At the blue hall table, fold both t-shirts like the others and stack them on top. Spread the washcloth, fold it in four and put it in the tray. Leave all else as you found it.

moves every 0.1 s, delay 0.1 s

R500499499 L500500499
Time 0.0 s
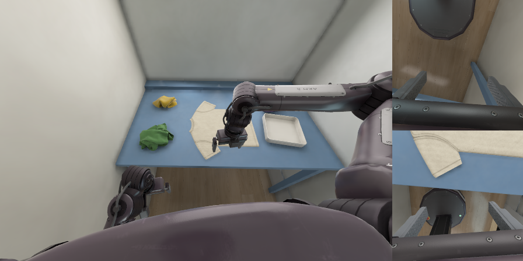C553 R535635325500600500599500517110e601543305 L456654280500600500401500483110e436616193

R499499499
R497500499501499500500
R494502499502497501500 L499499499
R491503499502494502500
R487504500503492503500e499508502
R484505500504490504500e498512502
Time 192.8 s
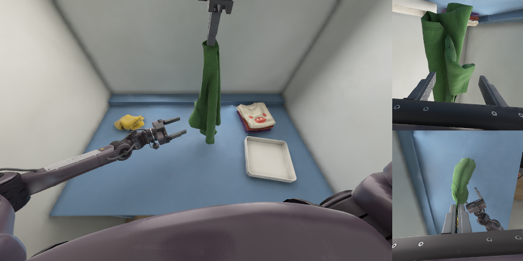C553 R509536354492599512502512401003e556481277 L484621350590500545455500590077e386581261

L517499503e508505508
L518500505e511506511
L518499508e513506513
L519498511e515506515
L518499513e516506516
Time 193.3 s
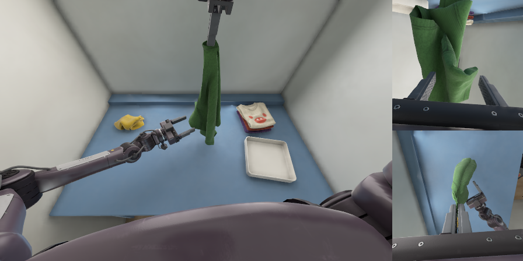C554 R509537354492599512502512401003e556481277 L493621353586500551449500586077e390583265

L512499508
L504499502500500500500
hold
hold
hold
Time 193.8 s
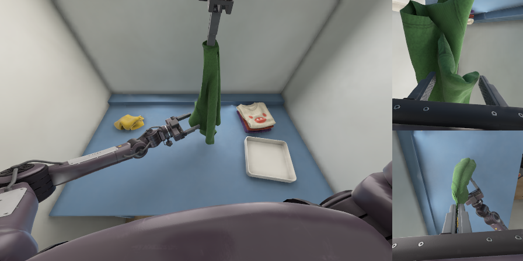C554 R509536354492599512502512401003e556481277 L498621357586500551449500586077e394585269

hold
hold
hold
hold
L500500499
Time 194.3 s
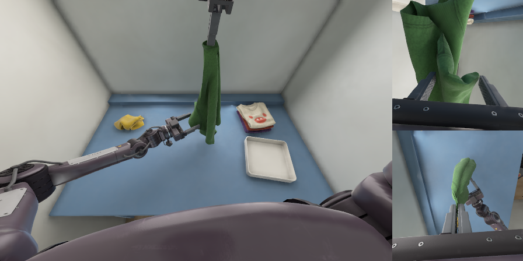C554 R509536354492599512502512401003e556481277 L498621357586500551449500586077e394585269

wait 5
L501499499500500500494
hold
hold
hold
hold
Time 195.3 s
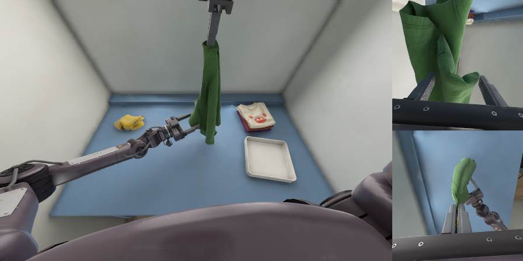C554 R509536354492599512502512401003e556481277 L498621357586500551449500586076e394585269

L500499499500500500494
hold
L500499499500500500494
hold
L501499499500500500494
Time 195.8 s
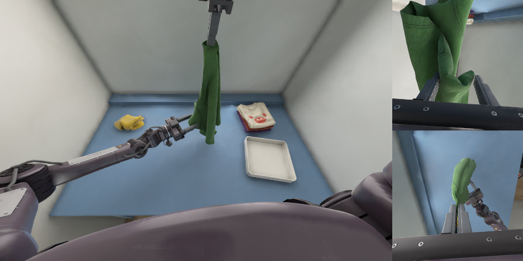C554 R509536354492599512502512401003e556481277 L498621357586500551449500586059e394585269

hold
L501499499501500500494
hold
L500500498500500500494
hold
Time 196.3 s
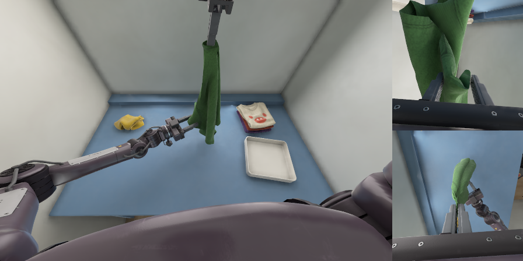C554 R509536354492599512502512401003e556481277 L498621357586500551449500586042e394585269

L501499499500500500494
hold
L501499499500500500494
hold
L500499499500500500494
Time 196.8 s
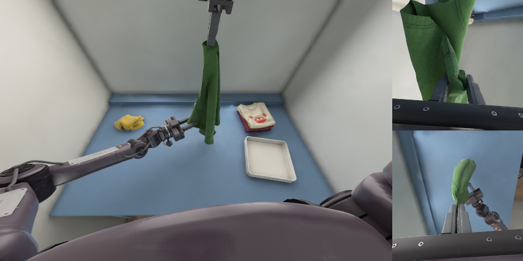C554 R509536354492599512502512401003e556481277 L498621357586500551449500586029e394585269

hold
L500499499500500500494
hold
L501499499500500500494
hold
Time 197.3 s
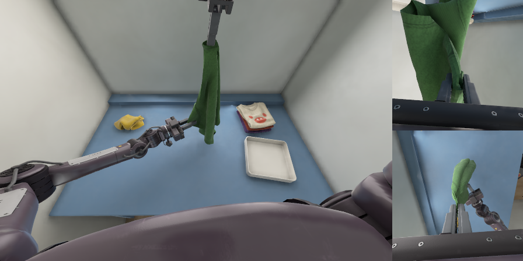C554 R509536354492599512502512401003e556481277 L498621357586500551449500586012e394585269

L501500499500500500496
hold
L501499498500500501497
hold
L500499499
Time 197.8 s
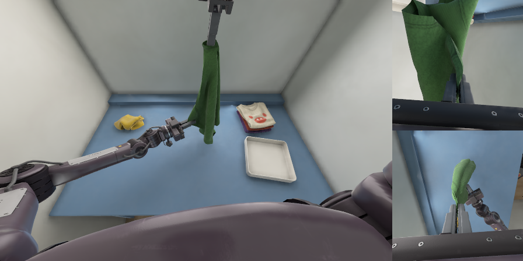C554 R509536354492599512502512401003e556481277 L498621356586500551449500586004e394585269

hold
hold
L500499499501500500504
hold
hold
hold
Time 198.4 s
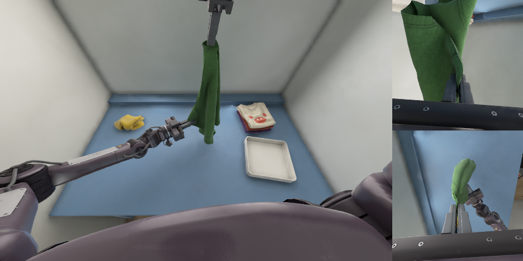C554 R509536354492599512502512401003e556481277 L498621357586500551449499586004e394585269

hold
hold
hold
hold
L501499499
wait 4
R506501495500500502500 L485496495499502506500
R512504492501499505500e529504506 L469492491497503512500
R513504490501499507500e538508508 L463488488497504514500
R514504491501499506500e535510508 L466487488497504514500
R514504492501499506500 L467485489498504515500
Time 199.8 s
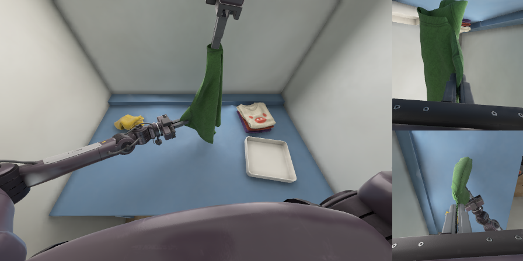C554 R513538352485598512502513401003e568483278 L487618354587514548453496588004e385575264

R513505492500500506500 L468483490497505515500
R513505491500500506500 L469479489497505514500
R513504491501499506500e530514501 L470476489497504514500
R513504491501499506500e530518503 L473474489497504515500
R514504492501499506500e527517501 L476472490497504515500
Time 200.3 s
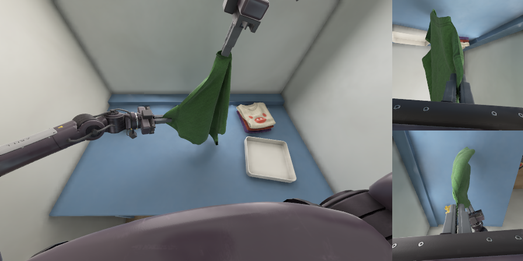C554 R520541348474596514501514401003e586489278 L470609348583539540461489591004e376558255

R514504492501499506500 L478469490498504514500
R513504492501500506500 L480467490498504514500
R512504492501500505500 L482466490497504514500e503473502
R512504492500499505500e520518499 L486465490497504514500e504474506
R512504492500499506500e521522501 L489464491497504514500e506476509
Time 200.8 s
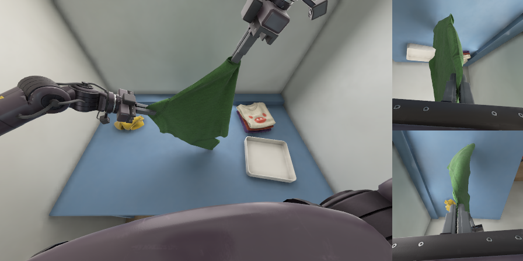C554 R526543344464592515500516401003e601498276 L457592343572561532471484594004e374545251

R512505493501500505500e520521499 L492463491497504513500e508475511
R512504492501500505500e518517495 L494462491497504513500
R512503492501499505500 L495462491498504513500
R511503492501499505500 L497461491498504513500
R511504492500500505500 L500462490497504513500
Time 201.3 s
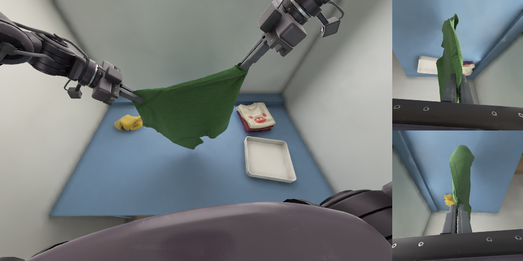C554 R533546341454587516499517402003e612509274 L452572339557578525481483597004e378531255

R511504493500500505500e513522498 L503462491497503512500e523459511
R511503493501499505500e513523499 L505463492498503512500e528453505
R511503493501499505500 L507462492498503512500e533451502
R509503493501499504500 L509465492498503511500e536454500
R505502495 L505478494499502507500e525471499
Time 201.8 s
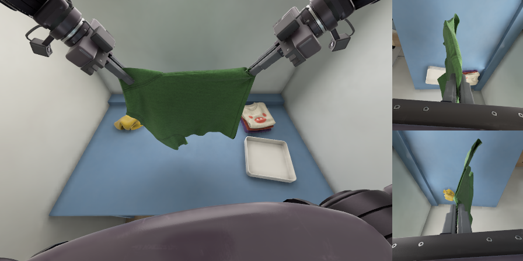C554 R538548337445582516499518402003e620521271 L454552334539590517491485598004e390509258

R501500497500500501500 L500492497
hold
hold
hold
hold
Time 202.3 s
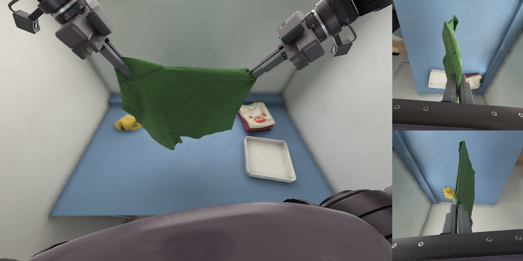C554 R540549337443581516498518402003e621523270 L455546334534593516493486599004e396501258

hold
hold
hold
hold
L499500499
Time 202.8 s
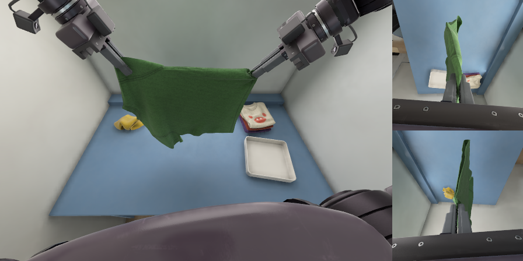C554 R540549337443581516498518402003e621524270 L455546334534593516493486599004e396501258

hold
hold
hold
hold
R498499498 L498499498
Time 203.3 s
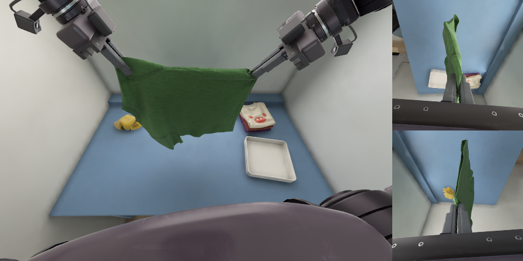C554 R540549337443581516498518402003e621524270 L456546334534593516493486599004e396501258

L497499498
R498499498
hold
hold
hold
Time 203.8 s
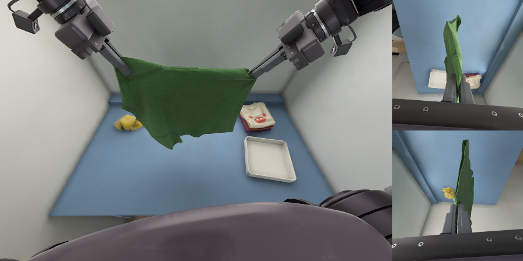C554 R539549337443581516498518402003e621523270 L455546334534593516493486599004e396501258

hold
hold
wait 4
B498500499
B489501496
B476502491
